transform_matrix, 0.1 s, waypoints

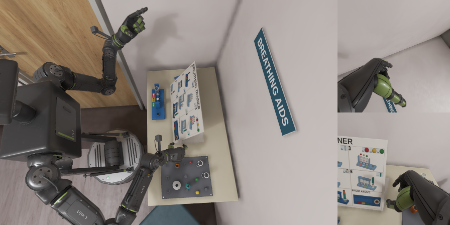R 556 -162 943, 21 50 -84, 93 -36 1, 26, tips 15 18 124, 15 75 125, 7 43 74, -10 40 66, -22 39 60. L 486 265 1367, 52 -64 57, -63 -74 -25, 72, tips 15 12 123, 15 -106 124, 6 -43 75, -10 -40 66, -21 -39 60. Base. Camera 497 -324 1862, 5 36 -93, 98 -21 -3
right matrix: 0.301 0.931 0.206 0.556 0.787 -0.365 0.497 -0.162 0.538 0.013 -0.843 0.943; gripper: 0.026; thumb: 0.015 0.018 0.124; index: 0.015 0.075 0.125; middle: 0.007 0.043 0.074; ring: -0.010 0.040 0.066; little: -0.022 0.039 0.060
left matrix: -0.580 -0.625 0.523 0.486 0.220 -0.738 -0.638 0.265 0.785 -0.255 0.565 1.367; gripper: 0.072; thumb: 0.015 0.012 0.123; index: 0.015 -0.106 0.124; middle: 0.006 -0.043 0.075; ring: -0.010 -0.040 0.066; little: -0.021 -0.039 0.060
base: 0.000 0.000 0.000

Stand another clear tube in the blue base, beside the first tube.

right matrix: 0.331 0.918 0.220 0.561 0.780 -0.397 0.484 -0.191 0.532 0.012 -0.847 0.944; thumb: 0.016 0.017 0.124; middle: 0.007 0.044 0.073; little: -0.021 0.039 0.060
left matrix: -0.576 -0.624 0.528 0.486 0.217 -0.739 -0.638 0.266 0.788 -0.253 0.561 1.367; gripper: 0.071; index: 0.016 -0.106 0.124; little: -0.021 -0.039 0.059
base: 0.000 -0.001 -0.001
